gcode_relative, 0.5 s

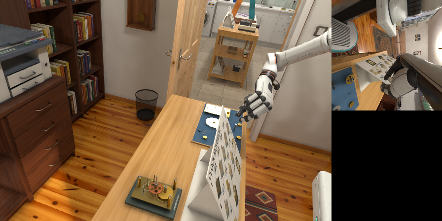R 495 -231 1009, 54 38 -75, -57 82 1, 4, tips 22 48 176, 22 85 178, 9 62 106, -14 57 93, -30 55 85. Base. Camera 445 685 1537, 35 -77 -54, -87 -47 10

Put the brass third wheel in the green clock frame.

G91 G1 X1.0 Y-16.8 Z-96.9 A2.1 B-3.6 C-7.9 S4.0
